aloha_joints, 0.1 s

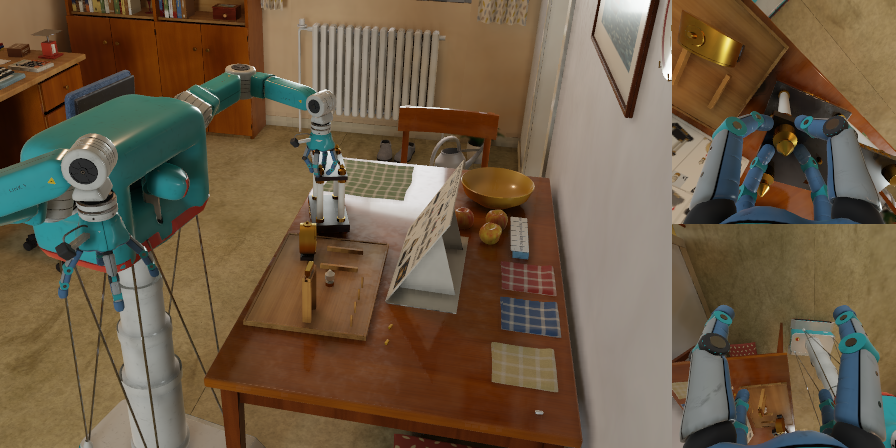R joints 87 101 -59 99 112 -111 -115, 360 -483 1209, -1 0 -100, -76 65 1, 126, tips 0 -73 123, 72 0 123, 0 72 123, -72 0 123. L joints -29 87 25 112 -91 87 -161, 278 560 964, -1 0 -100, -99 -12 1, 36, tips 0 25 123, 24 0 123, 0 -25 123, -25 0 123. Torso joints 477. Base. Camera 1064 -1227 1847, -33 81 -48, 92 39 2
[-0.502, 1.527, 0.433, 1.953, -1.591, 1.522, -2.806, 0.29, 0.000, 0.025, 0.123, 0.024, 0.000, 0.123, 0.000, -0.025, 0.123, -0.025, 0.000, 0.123, 1.512, 1.757, -1.032, 1.736, 1.955, -1.930, -2.015, 1.00, 0.000, -0.073, 0.123, 0.072, 0.000, 0.123, 0.000, 0.072, 0.123, -0.072, 0.000, 0.123, 0.477, 0.000, 0.000, 0.000]

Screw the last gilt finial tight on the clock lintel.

[-0.503, 1.523, 0.441, 1.954, -1.590, 1.529, -2.534, 0.29, 0.000, 0.025, 0.123, 0.025, 0.000, 0.123, 0.000, -0.025, 0.123, -0.025, 0.000, 0.123, 1.512, 1.757, -1.032, 1.736, 1.955, -1.930, -2.015, 1.00, 0.000, -0.073, 0.123, 0.072, 0.000, 0.123, 0.000, 0.072, 0.123, -0.072, 0.000, 0.123, 0.477, 0.000, 0.000, 0.000]
